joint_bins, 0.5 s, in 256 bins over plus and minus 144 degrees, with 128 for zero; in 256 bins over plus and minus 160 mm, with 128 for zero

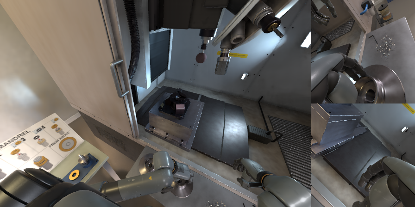R joints -23 60 -15 141 15 -63 49, 411 -276 238, 1 -1 -100, 100 0 1, 30, tips 17 23 124, 26 70 125, 6 70 124, -15 71 121. L joints -2 26 -56 122 19 -63 -9, 329 -38 128, -1 0 -100, -37 93 0, 66, tips 16 -5 124, 27 -86 125, 6 -89 125, -14 -43 57. Torso joints 791. Base. Head 20 40. Camera 132 29 796, 72 26 -64, 34 -94 0

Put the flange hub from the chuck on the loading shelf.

128 128 128 128 129 128 128 81 128 128 128 128 128 128 128 128 128 128 128 128 128 127 127 123 127 132 127 136 128 128 128 128 128 128 128 128 128 128 128 128 128 128 128 128 128 128
